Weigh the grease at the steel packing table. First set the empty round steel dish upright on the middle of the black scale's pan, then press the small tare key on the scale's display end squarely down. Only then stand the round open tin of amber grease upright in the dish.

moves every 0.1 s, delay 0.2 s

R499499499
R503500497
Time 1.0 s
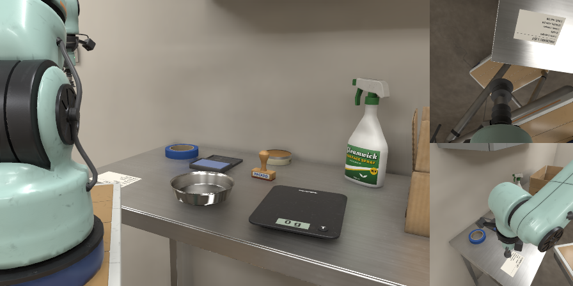C514 R402518481502600505599498488040e432427399

R507503495
R516507490501501500500
R525511485502503500500
R533514480503505500500
R538516478504508500500
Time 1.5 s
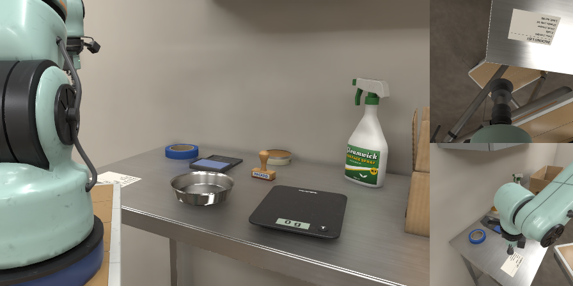C514 R409522477502600506599499486040e435425396

R540517477506510500500
R540517477507512499500
R540517476507512499500
R540517476506512500500
R540517477506512500500
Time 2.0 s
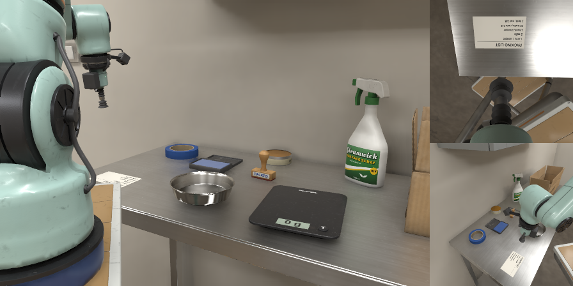C514 R432531465505599516594501467040e439420386

R540517477507512499500
R540518477507512499500
R540518477507512500500e488500500
R540518477507512500500
R539517477507512499500
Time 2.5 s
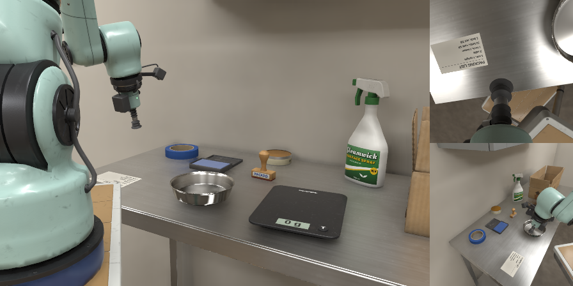C514 R452541454509596526585506448040e439418383

R540517477506512499500
R540516478506511499500e489513524
R539516478505509499500e510511523
R535515480504506499500e526507518
R527511485e527505512
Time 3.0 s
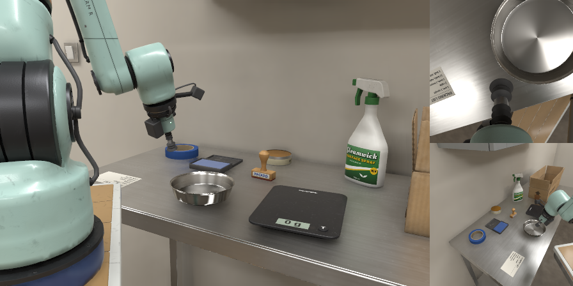C514 R475551441516593534573513432040e430423391

R517507490500501500500e520503506
R508503494500501500500e511501503
hold
R500499499
hold
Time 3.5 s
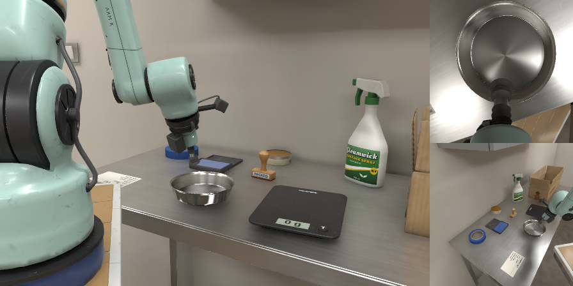C514 R486556435518592536569514429040e441425397

hold
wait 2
R498499500
hold
R499499499
hold
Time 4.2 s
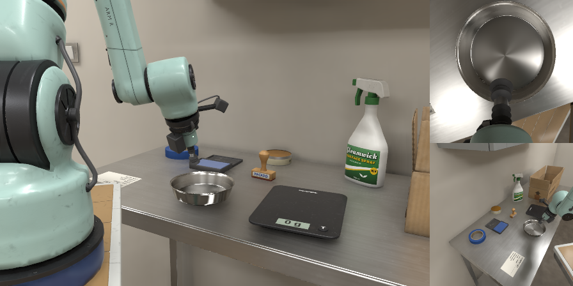C514 R485555435518592536569514429040e441425397

hold
R501503502499500501460
R502509505497500502500
R503514507492500504500
R504517507487500506500
R505517508486500507500
R505518508486500507500
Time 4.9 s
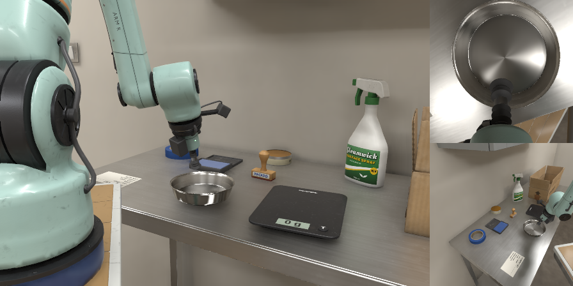C514 R487560438513595528569511428000e449428401

R504519506486500507500
R503519505487500507500
R502517503491500505500
R500514501496500502500
R499511500
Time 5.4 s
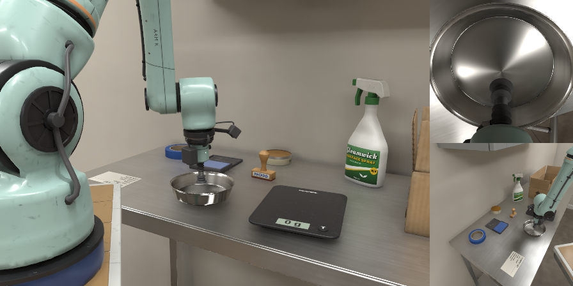C514 R489570442502600504568502427000e469435405

R499508499
hold
R499500499
hold
hold
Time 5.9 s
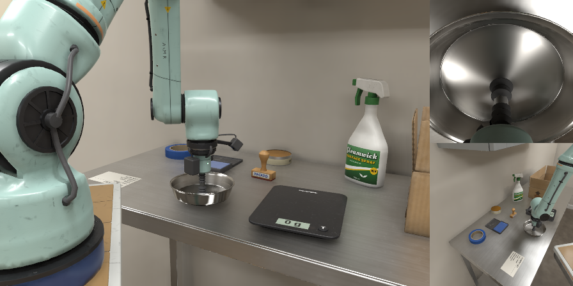C514 R489576442500600500568500427000e472439409

R499494500
R500488500
R502479499
R505471497e502484477
R515470494e506484474
R526474491
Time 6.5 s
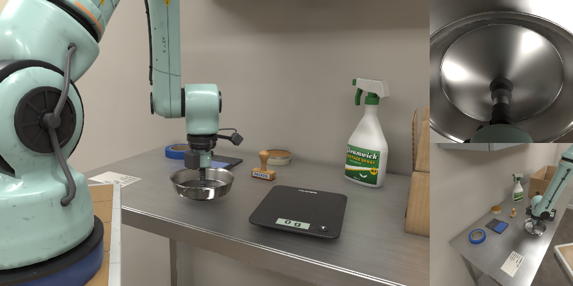C514 R490571442500600500568500427000e472436405

R537481488
R543488485
R546494484
R546498484
R547499484
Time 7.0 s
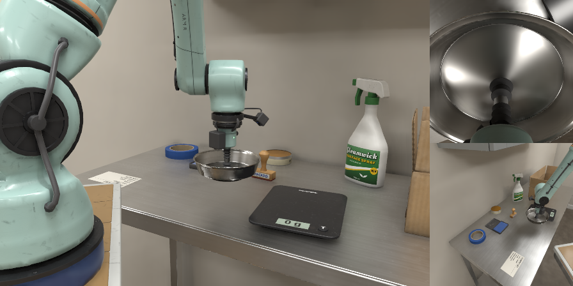C514 R509560436500600500568500427000e483431390

R546500485
R546503485e524511492
R543507485
R533514489
R523519492
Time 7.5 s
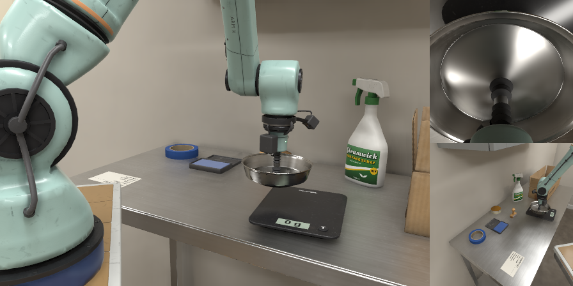C514 R535561427500600500568500427000e498437384

R512518496
R504514498
R500510499
R499506500
R499503500
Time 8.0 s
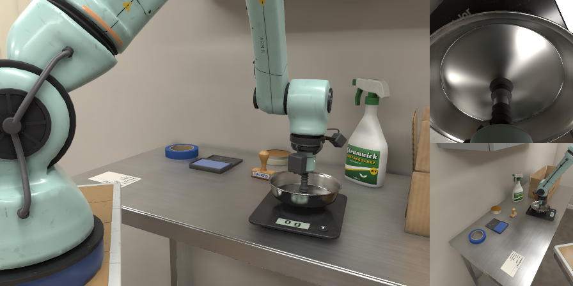C514 R544571424500600500568500427000e505444386

hold
hold
R499502500500500500530
R499501500
hold
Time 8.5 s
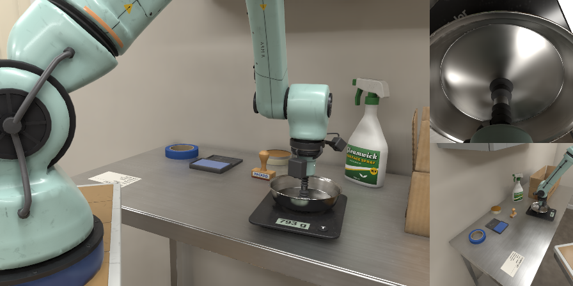C514 R544572424500600500568500427000e505444386

R499499500
R498494500
R498488499
R499478496
R500470492
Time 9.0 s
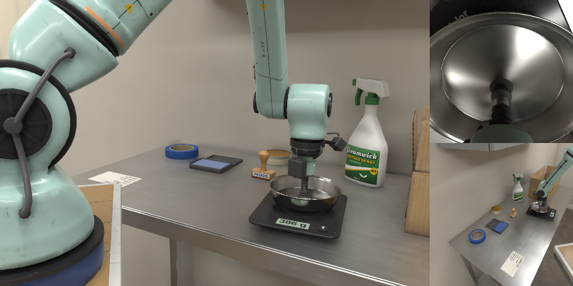C514 R544571424500600500568500427040e504443385

R501471479
R501477466e496483466
R502487456e502487460
R502497450e505492460
R502505453e507497467
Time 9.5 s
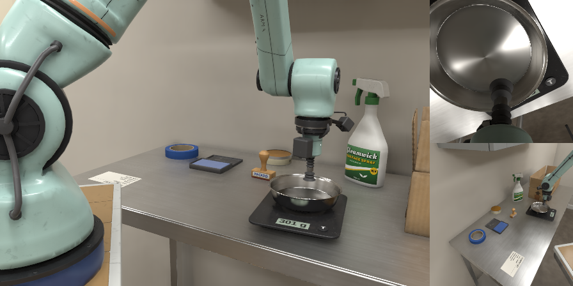C514 R545558415500600500568500427040e501435374

R502510460e509501475
R501513475e511505484
R499513490e510507495
R499507498
hold
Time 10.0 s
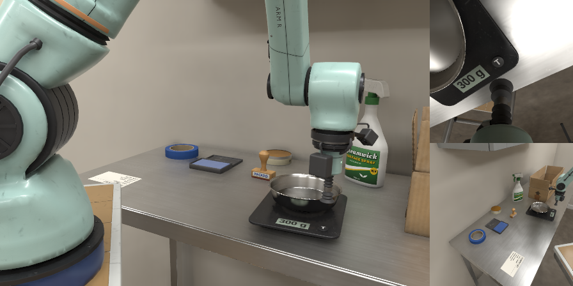C514 R546563393500600500568500427040e506435358

R499499500
hold
R499500500
R499504500
R499510501
R499517501
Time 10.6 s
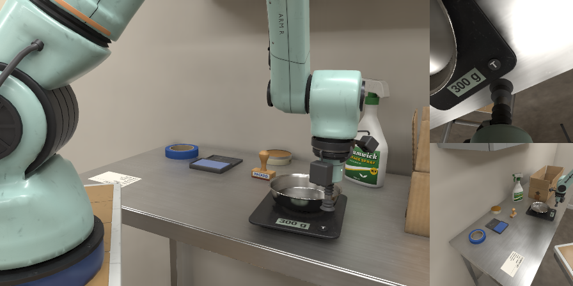C514 R546564393500600500568500427040e506435358

R499521500
R499519500
R499513500
R499508500
R499506500
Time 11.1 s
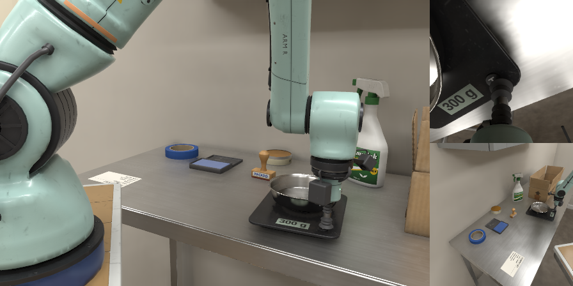C514 R546574393500600500568500427040e512441364

hold
R498501500
hold
hold
R499494500
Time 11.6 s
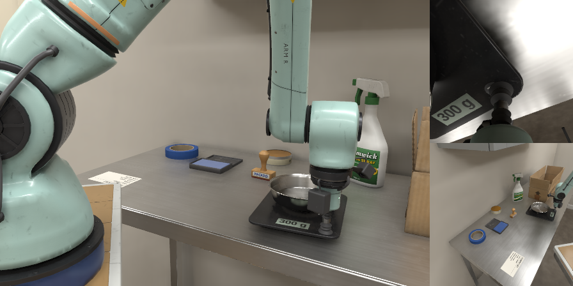C514 R546576393500600500568500427040e512442365

R499486500
R499473500
R499461502501501500500
R498456510503504500500
R498458520506508499500
R498467533508511499500
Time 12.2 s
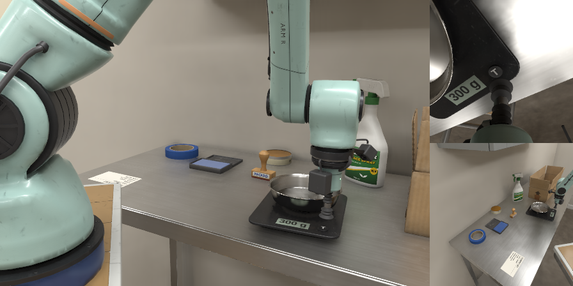C514 R546566394500600501567501426040e507436358

R497478543510513499500
R497489548511513498500
R497495550511513498500
R497498550511514499500
R496500550511514499500
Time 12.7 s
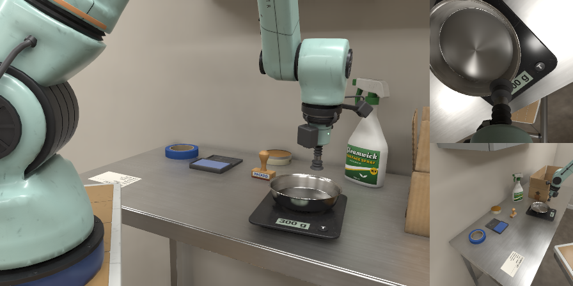C514 R545551413504599516551512415040e500431359

R496500550511514498500
R496499550511514498500
R497499550511514498500
R497500549511514498500
R497499550511514497500
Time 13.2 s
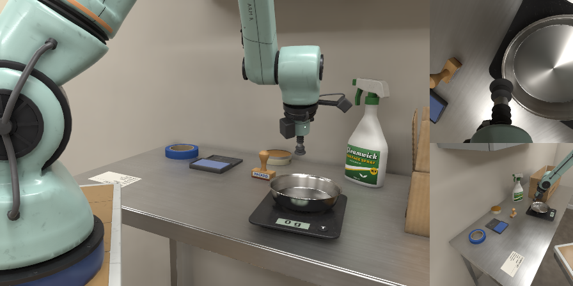C514 R544551444515592535525531408040e495434381

R497499550510513498500
R496500551508510498500
R497500550505507498500
R496501550503504499500
R497503550
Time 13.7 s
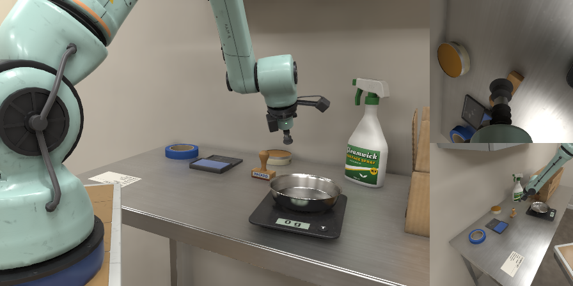C514 R542551472527585546506547412040e483441405

R497504550
R497506549e495528528
R497506545
R497506540
R498504528
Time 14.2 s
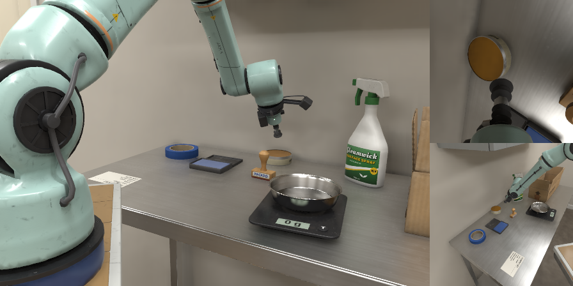C514 R541554500528584547504548412040e480456420

R498502517
R499500507
R499499501
hold
hold
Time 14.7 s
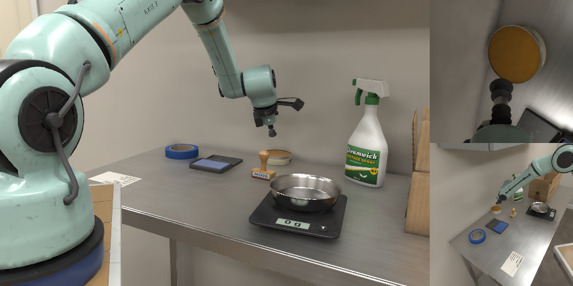C514 R540556512528584547504548412040e480462425

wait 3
R500498498
hold
R499498498
hold
hold
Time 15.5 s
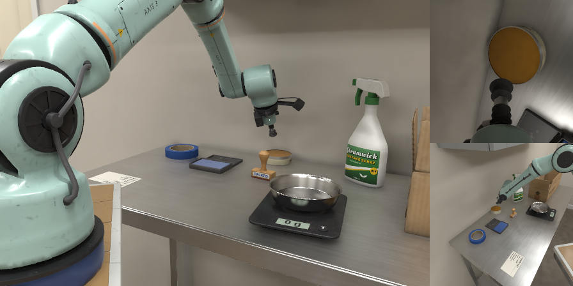C514 R541556511528584547504548412040e480462425

R501503501498500501460
R503508502495500503500
R504511503492500505500
R504512503488500507500
R504512503486500508500
R504513502486500508500
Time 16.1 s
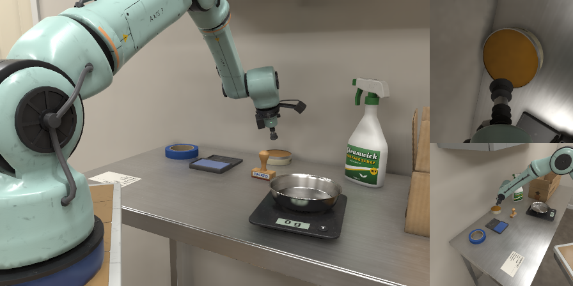C514 R542560513523589539501539408000e487469426

R503513501487500508500
R502513501487500508500
R501514500491500506500
R500514499495500503500
R500510499
